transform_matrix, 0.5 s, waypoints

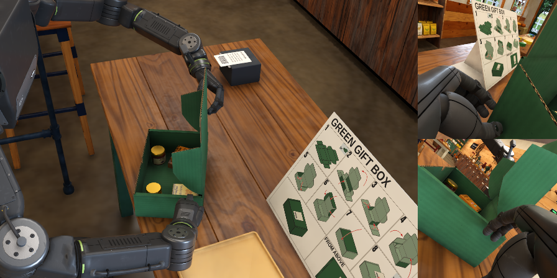R 496 -216 845, 8 46 -89, 16 87 47, 62, tips 12 2 104, 20 76 105, 5 77 105, -8 33 55, -18 33 50. L 554 93 947, -31 -79 -53, -93 36 0, 15, tips 12 -26 104, 18 -55 106, 3 -53 105, -10 -48 102, -24 -50 92. Base. Camera 498 -998 1759, 5 76 -64, 100 -4 3
right matrix: -0.985 0.155 0.077 0.496 0.173 0.872 0.459 -0.216 0.004 0.465 -0.885 0.845; gripper: 0.062; thumb: 0.012 0.002 0.104; index: 0.020 0.076 0.105; middle: 0.005 0.077 0.105; ring: -0.008 0.033 0.055; little: -0.018 0.033 0.050
left matrix: -0.188 -0.934 -0.305 0.554 -0.492 0.358 -0.793 0.093 0.850 0.001 -0.527 0.947; gripper: 0.015; thumb: 0.012 -0.026 0.104; index: 0.018 -0.055 0.106; middle: 0.003 -0.053 0.105; ring: -0.010 -0.048 0.102; little: -0.024 -0.050 0.092
base: 0.000 0.000 0.000

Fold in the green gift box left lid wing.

right matrix: -0.984 0.156 0.082 0.502 0.176 0.869 0.463 -0.207 0.001 0.470 -0.882 0.824; ring: -0.008 0.034 0.056
left matrix: -0.228 -0.906 -0.357 0.566 -0.479 0.423 -0.769 0.117 0.848 -0.004 -0.530 0.945; gripper: 0.031; thumb: 0.013 -0.016 0.104; index: 0.018 -0.063 0.106; middle: 0.003 -0.063 0.105; ring: -0.010 -0.062 0.102; little: -0.023 -0.065 0.092
